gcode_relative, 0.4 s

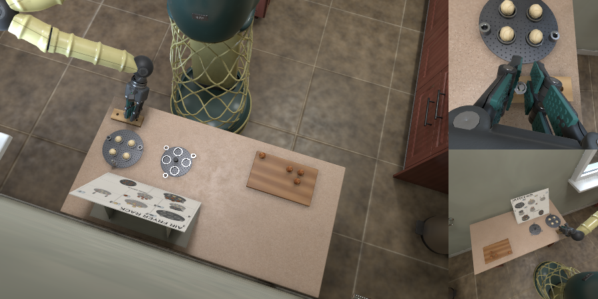R 514 -241 86, 56 -20 -80, -34 -94 -1, 15. Camera 1051 211 1442, -32 -3 -95, -18 98 3

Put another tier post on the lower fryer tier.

G91 G1 X2.5 Y1.1 Z6.9 A0.0 B0.0 C0.3 S8.8
